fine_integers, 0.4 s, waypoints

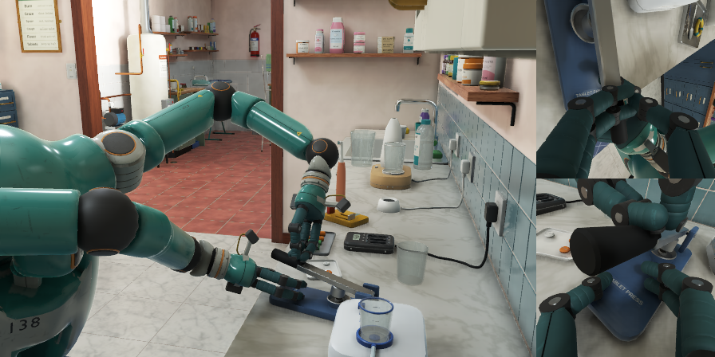R 396 376 871, 74 58 -35, 66 -73 19, 35, tips 0 -24 145, 12 26 147, -12 30 147. L 408 372 941, 10 -66 -75, -2 -75 66, 0, tips 0 11 144, 12 1 144, -12 6 140. Camera 833 -468 1333, -49 84 -24, 86 51 0
39621,37601,87117,-21689,-10008,-16094,3507,0,-2421,14462,1151,2585,14662,-1152,3006,14736,40762,37151,94078,24162,186,1296,0,0,1145,14431,1152,141,14428,-1151,617,14018

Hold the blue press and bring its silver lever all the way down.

39972,37617,85693,-21829,-10389,-15818,4266,0,-3288,14674,1151,2553,14708,-1151,2703,14655,40980,37319,92943,24156,201,1246,0,0,1060,14414,1151,-136,14594,-1152,-683,14618
